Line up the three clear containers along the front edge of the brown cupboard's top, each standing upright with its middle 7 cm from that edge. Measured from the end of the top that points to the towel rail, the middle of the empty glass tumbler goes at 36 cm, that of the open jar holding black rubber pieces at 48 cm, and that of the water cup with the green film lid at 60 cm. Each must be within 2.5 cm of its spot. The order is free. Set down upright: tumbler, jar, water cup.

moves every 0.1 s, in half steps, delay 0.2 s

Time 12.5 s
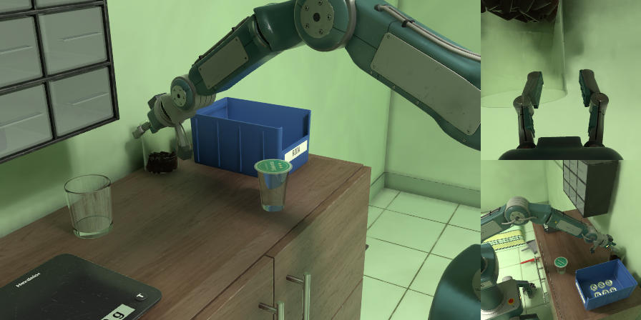C521 R447595532441559555432500427036

hold
hold
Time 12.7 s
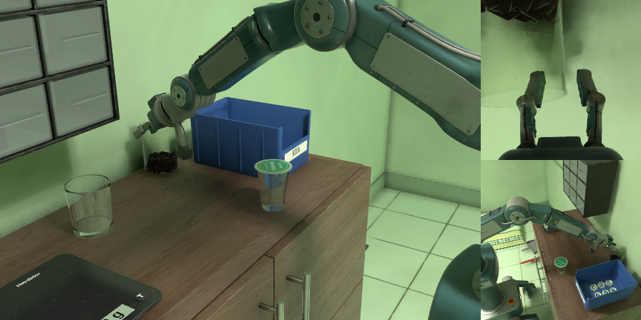C521 R447595532441559555432500427025

hold
hold
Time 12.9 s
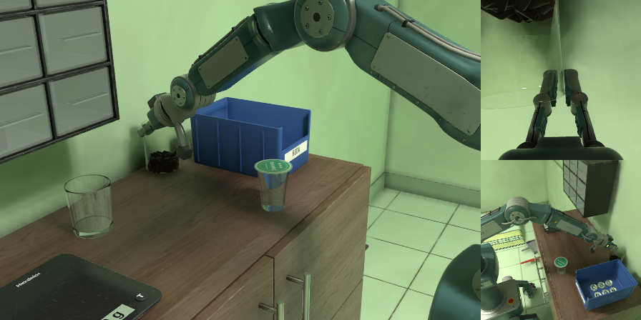C521 R447595532441559555432500427006

hold
hold
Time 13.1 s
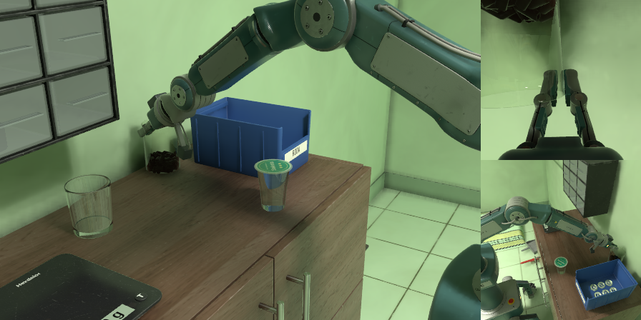C521 R447595532441559555432500427006

R506490497
R509484495
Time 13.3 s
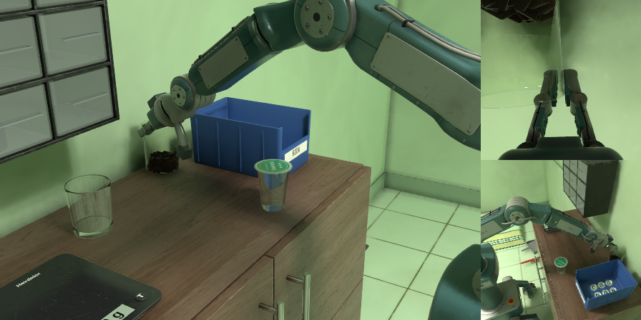C521 R447595532441559555432500427006

R513474488
R519470479
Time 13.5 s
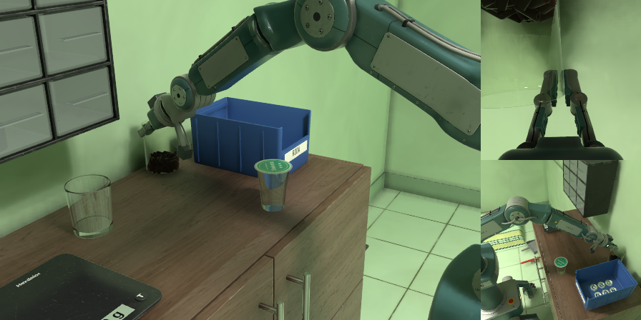C521 R448595532441559555432500427006

R518474481
R512484486
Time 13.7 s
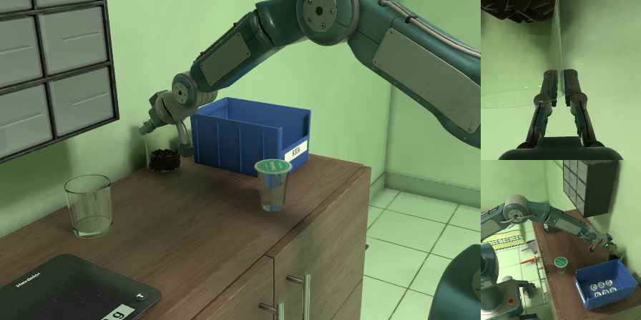C521 R449593531441559555432500427006

R507492493
hold
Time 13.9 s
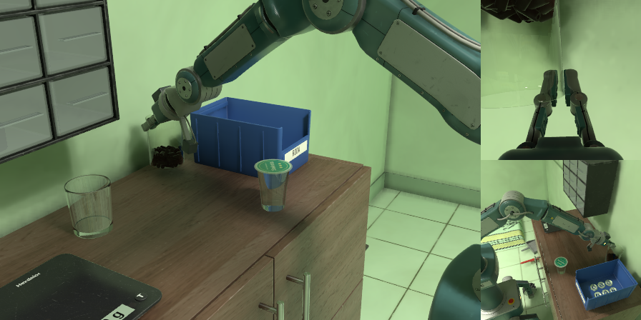C521 R451591529441559555432500427006

hold
hold
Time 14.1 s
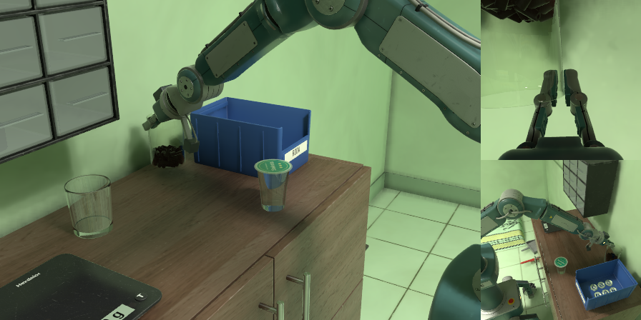C521 R451590528441559555432500427006

R509490489
R519484477500498500500
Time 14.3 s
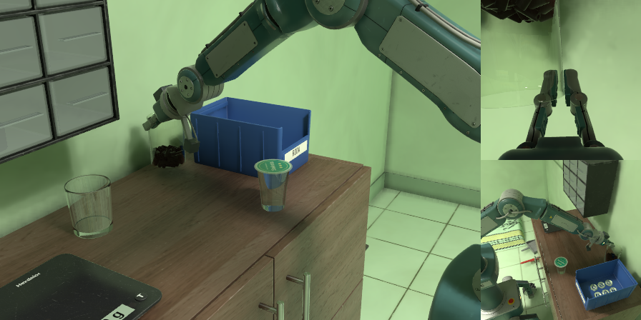C521 R451590528441559555432500427006

R534476457
R544476439500496500500
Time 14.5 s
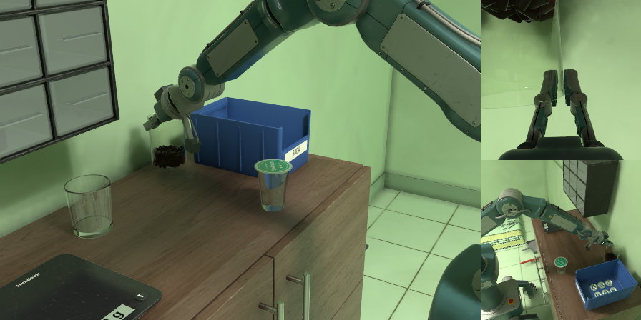C521 R452589526441559555432500427006

R552476424
R555482413500496500500
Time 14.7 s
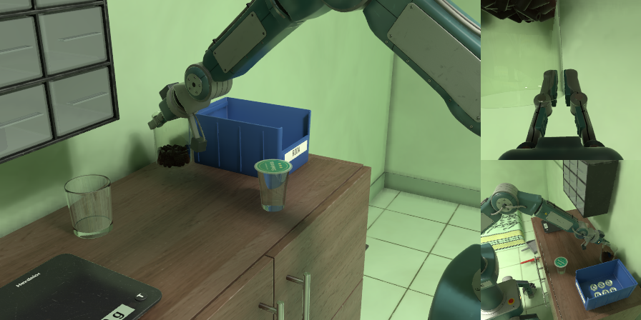C521 R456587521440559554433500426006

R555488410500494500500
R554494408500494500500
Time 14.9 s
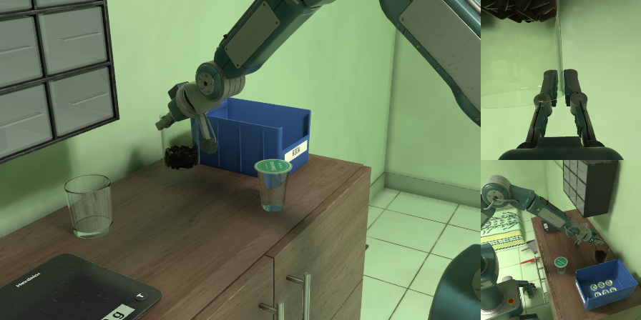C521 R462585512439559553434500425006

R551500405500492500500
R551502405500492500500
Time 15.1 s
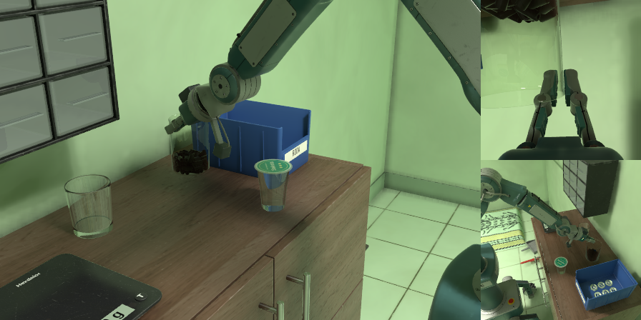C521 R468584502438559552436500424006

R551506405500492500500
R548510405499490499500
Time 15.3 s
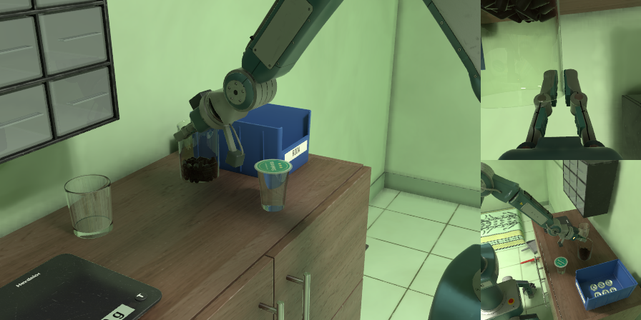C521 R474585492436558550438500422006

R548512405499490499500
R548514405500488500500
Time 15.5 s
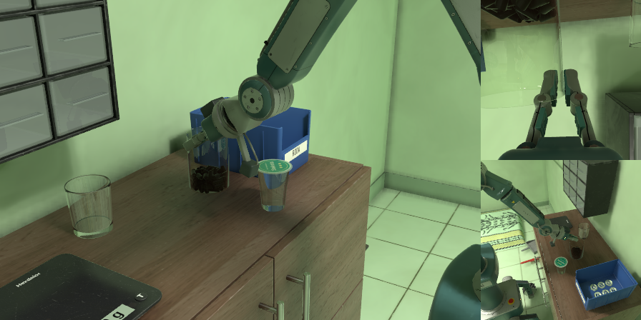C521 R479586481435558548440500420006

R544516409500488500500
R539518419500488500500
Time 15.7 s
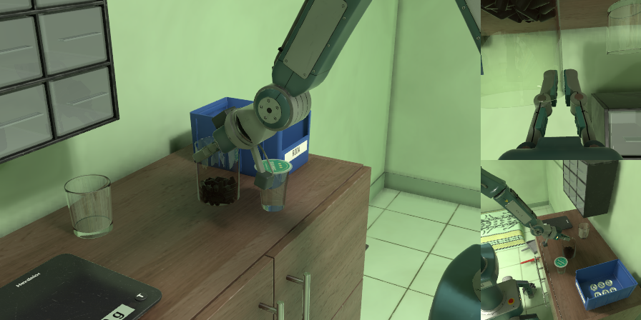C521 R484587471433559546443500418006

R529524440
R520530462500494500500
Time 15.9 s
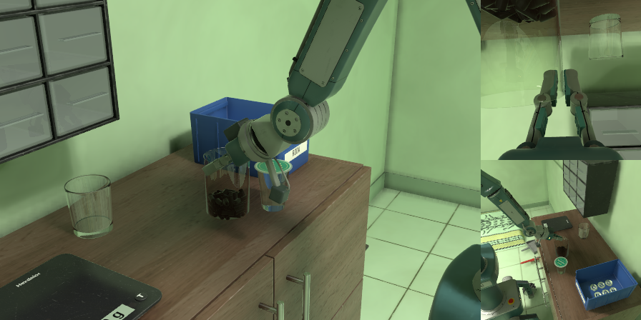C521 R489589461431559543447500415006

R510526482
R503518494500498500528
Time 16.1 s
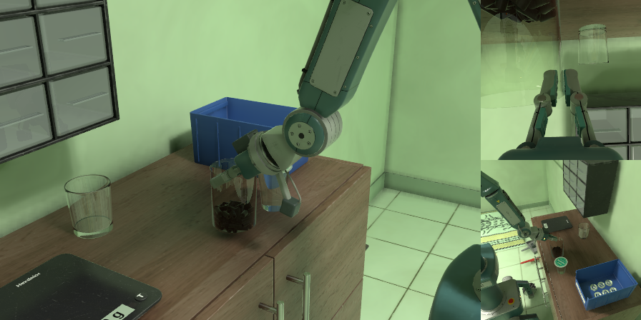C521 R491592456430559541449500414006

R501510499
hold
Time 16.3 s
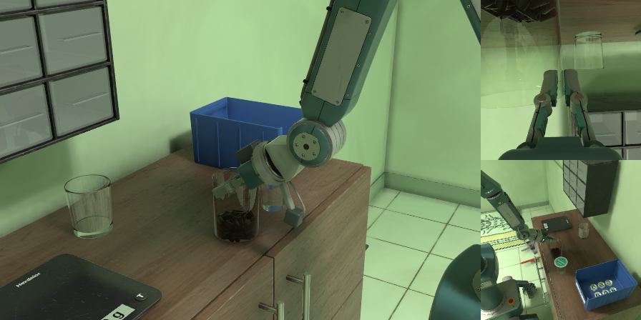C521 R492595454429559540450500413006

hold
hold
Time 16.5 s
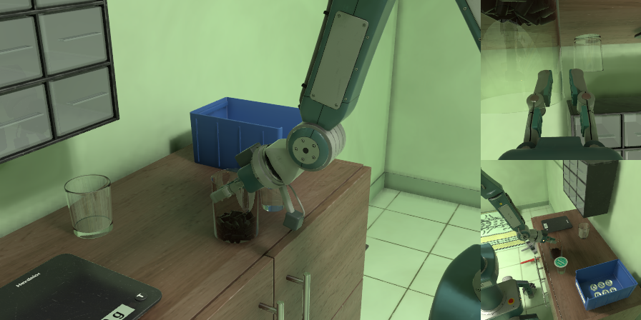C521 R492596454430559540451500413024

hold
hold
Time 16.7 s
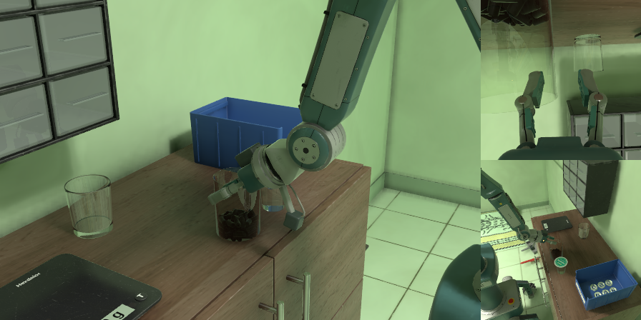C521 R492596454430559540451500413034

hold
R506488500
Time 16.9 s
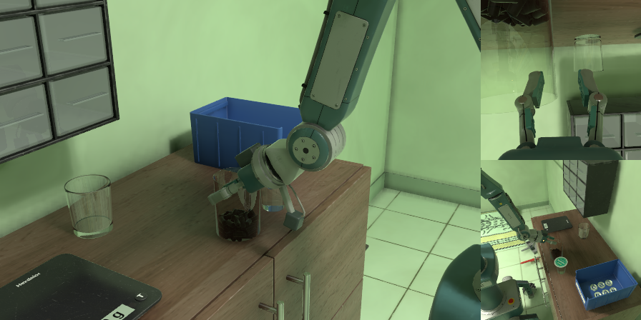C521 R492596454430559540451500413034

R507474499
R504460496
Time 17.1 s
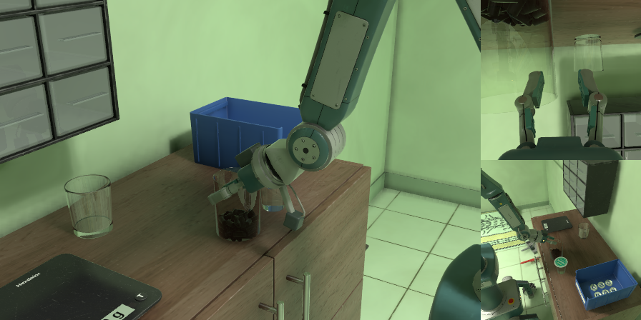C521 R492596454430559540451500413034

R499452496500500500503
R477460496501496501503
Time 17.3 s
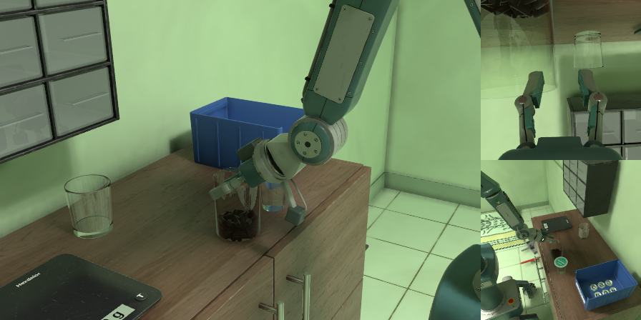C521 R493593454430559540450500413034

R453472500501494501500
R429484503501494501500
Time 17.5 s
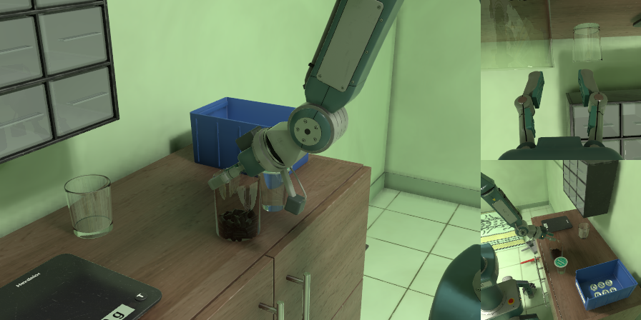C521 R492588453429559540451500413037

R414490504500492503500
R405498504500490503500
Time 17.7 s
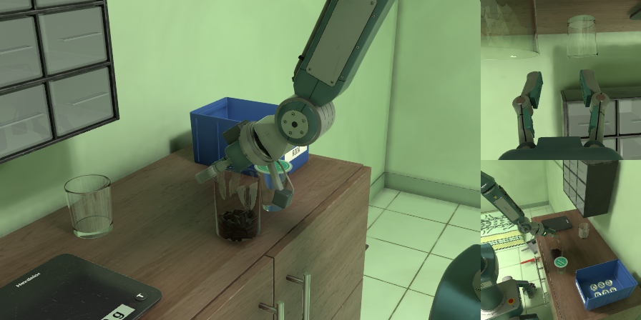C521 R485586453428558538453500412037

R405502504501492501500
R405506504501492501500
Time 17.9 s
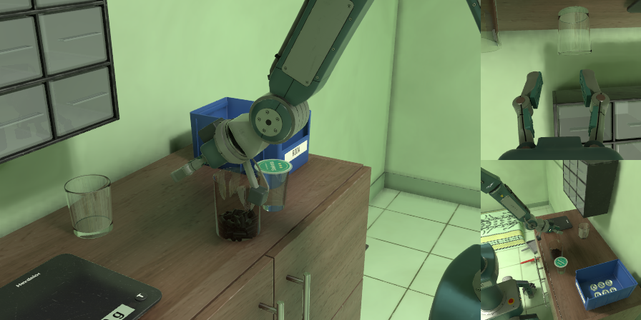C521 R475585454426557536456500410037

R407508503500492503500
R415510503500494503500
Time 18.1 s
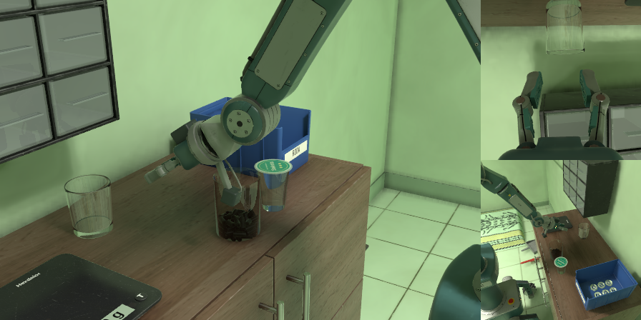C521 R464586454425557534459500409037

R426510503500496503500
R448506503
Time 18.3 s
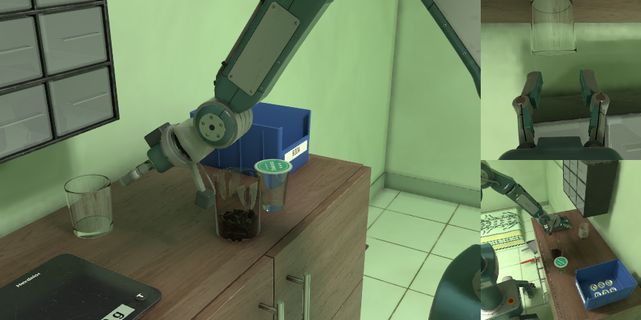C521 R454588455424557532461500408037

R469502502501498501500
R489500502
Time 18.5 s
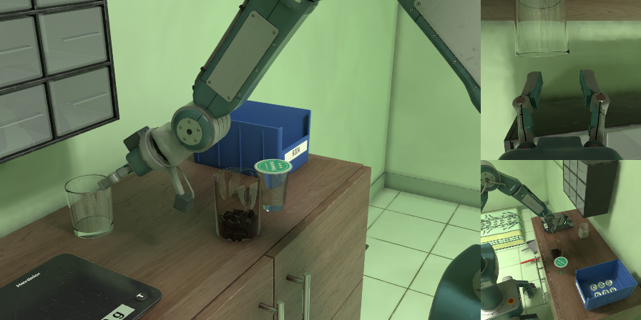C521 R446589455423556531462500407037

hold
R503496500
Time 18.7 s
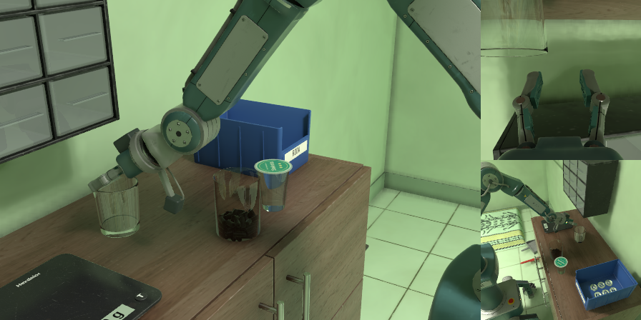C521 R443590455423556531463500407037

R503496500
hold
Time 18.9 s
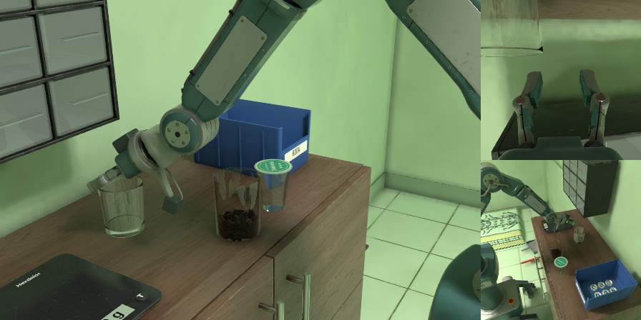C521 R443590455423556531463500407037

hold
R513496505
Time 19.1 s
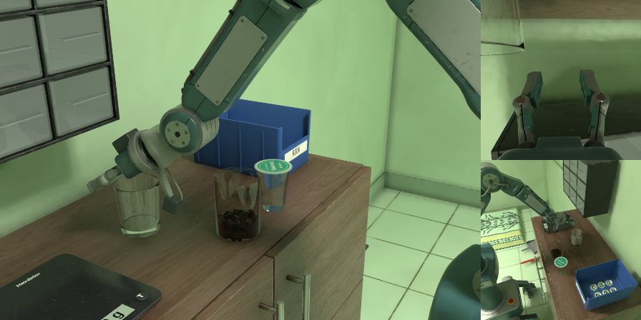C521 R443590455423556531463500407037

R525498509500502500500
R543498514500506500500
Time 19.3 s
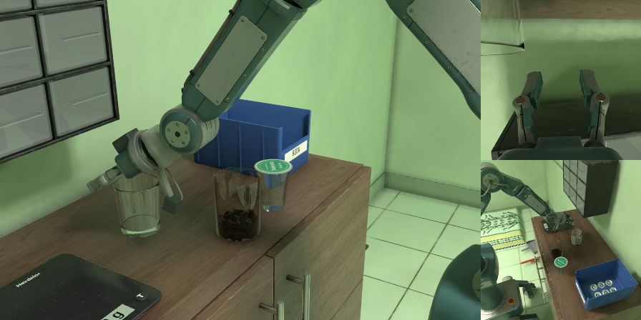C521 R443590455423556531463500407037

R555500517500506500500
R545504518500506500500
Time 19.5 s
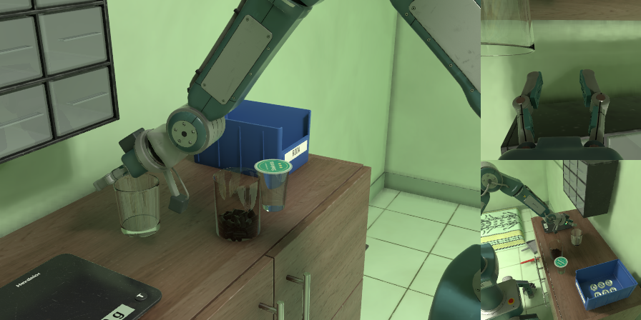C521 R446590456423556532462500408037

R525510521500506500500
R499520520
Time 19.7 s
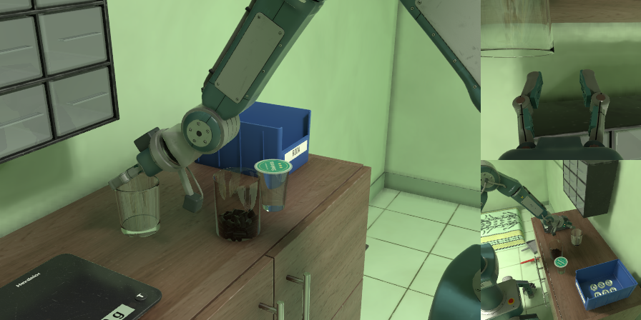C521 R452590458424556534460500408037

R480526516
R470526515
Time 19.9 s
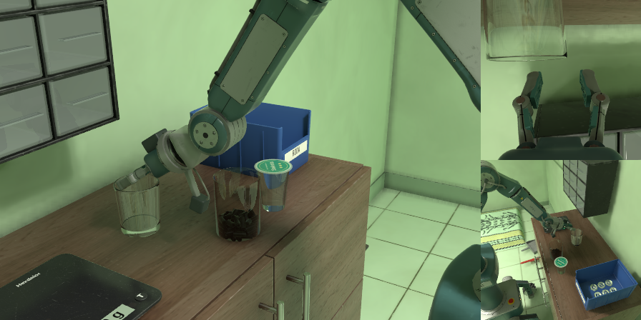C521 R454592460425556535458500409037

R471524513
R478520512
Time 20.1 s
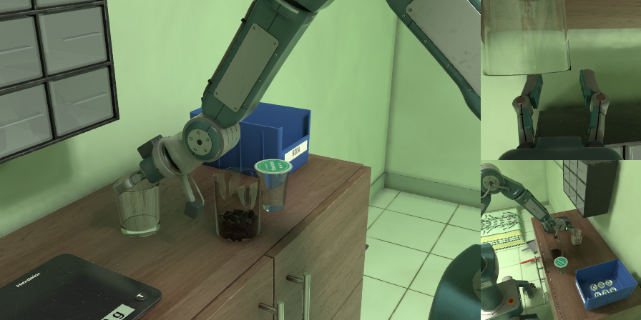C521 R451595462425556535458500409037

R486514508
hold
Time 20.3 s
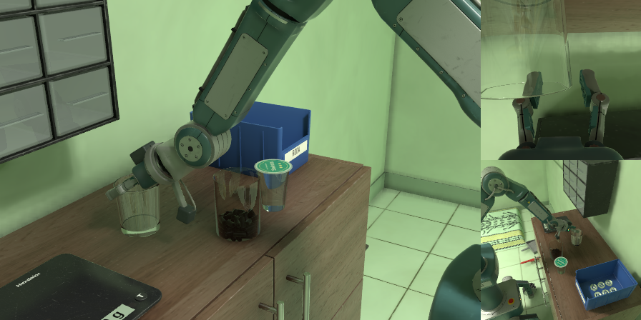C521 R447598464425556535458500409037

R500498500
hold
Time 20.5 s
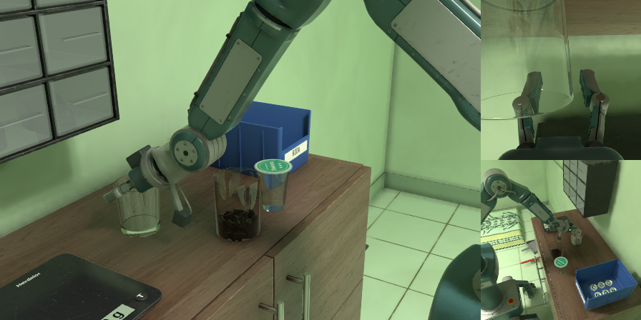C521 R446600464425556535458500409037

hold
R501496501499500501463
hold
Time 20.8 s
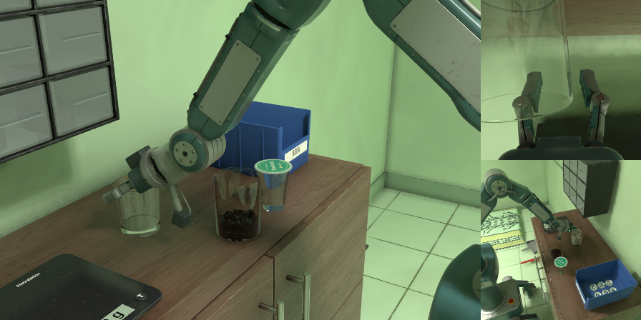C521 R446600464425556535458500409037

R503496500500500500500
hold
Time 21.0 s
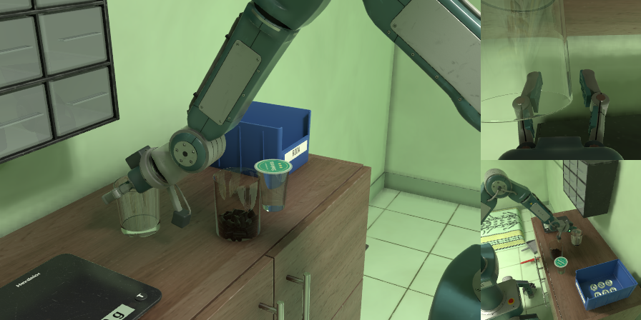C521 R446600464425556535458500409036

hold
R501498501
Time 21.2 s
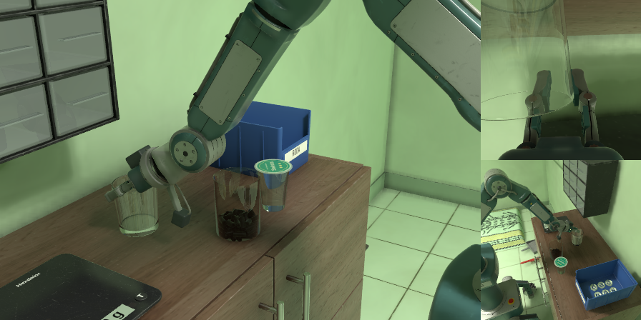C521 R446600464425556535458500409011

hold
hold
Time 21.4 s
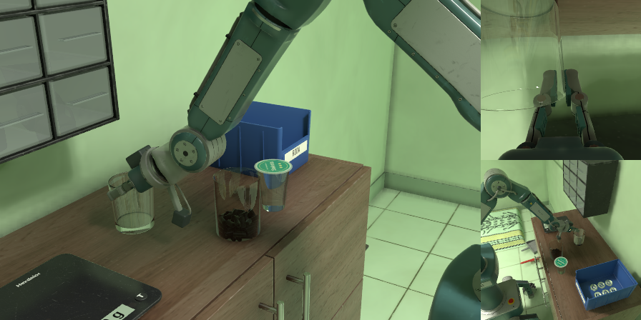C521 R446600464425556535458500409007

R504492499
R507484496
R512474489
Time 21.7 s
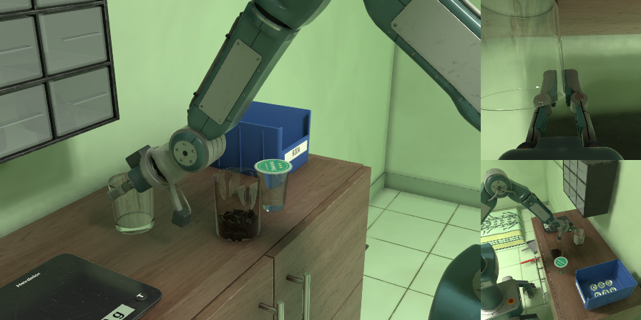C521 R446600464425556535458500409007

R516470482500498500500
R516474482
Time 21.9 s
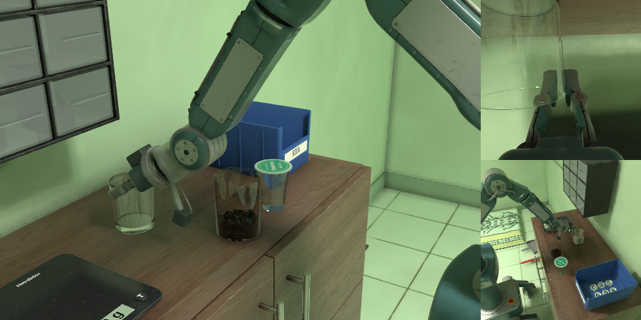C521 R446599464425556535458500409007

R513482488501498501500
hold
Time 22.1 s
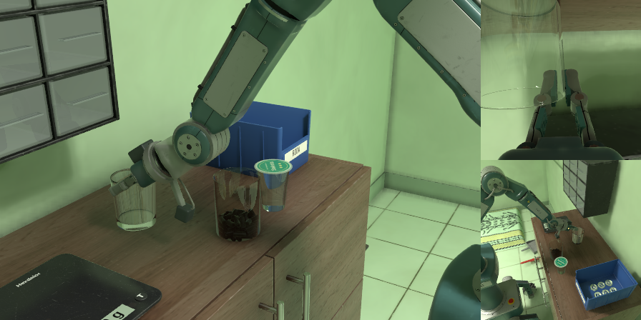C521 R448596462425556534458499409007

R504496499
R503496500
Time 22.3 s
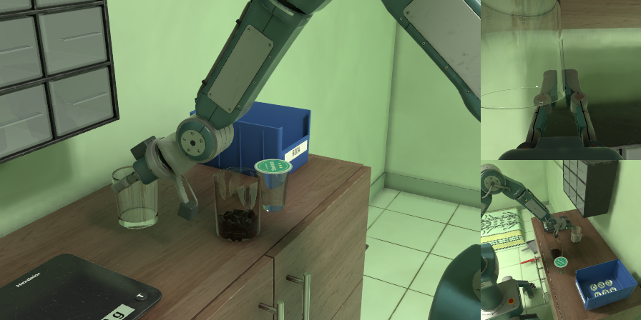C521 R449594460424556534459500409006

hold
R504494499
